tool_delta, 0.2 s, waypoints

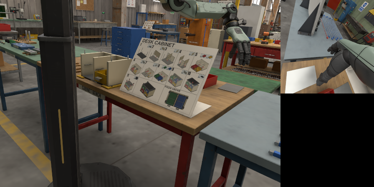R 536 183 1132, 7 100 6, 18 4 -98, 115, tips 19 -13 147, 27 125 149, 5 125 150, -16 127 145. Base. Camera 1233, 2 34 94, 100 -6 0

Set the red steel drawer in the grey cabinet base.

R499500499500500500500t500500500i500500500m500500500r500500500 B528501539
